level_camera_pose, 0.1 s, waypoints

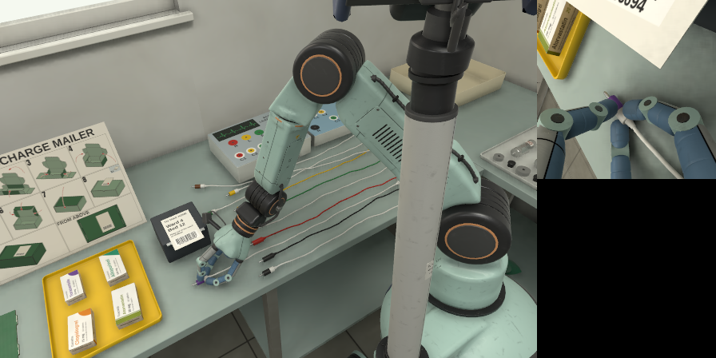R -194 776 542, -61 71 -36, 61 71 35, 11, tips 0 -19 147, 11 -1 143, -11 -1 143. Base. Camera 785, -4 65 76, 100 6 0
R452694385439571464561571535011t500500500i500500500m500500500 B500500500

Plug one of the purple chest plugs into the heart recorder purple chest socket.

R452694385440571463561570537000t500501500i486503495m515503495
